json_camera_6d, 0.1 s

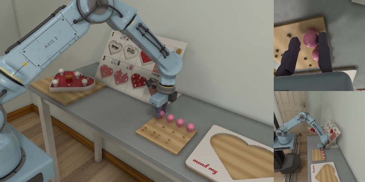R 104 78 863, -6 89 46, 62 -33 71, 34. Base. Camera 1303, 6 -88 -47
{"arm": {"position": [0.104, 0.078, 0.863], "rotation": [-0.784, -0.324, 0.529, 0.618, -0.329, 0.714], "gripper": 0.034}, "base": [0.000, 0.000, 0.000]}

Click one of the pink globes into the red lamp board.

{"arm": {"position": [0.104, 0.078, 0.863], "rotation": [-0.789, -0.321, 0.523, 0.611, -0.332, 0.719], "gripper": 0.000}, "base": [0.000, 0.000, 0.000]}
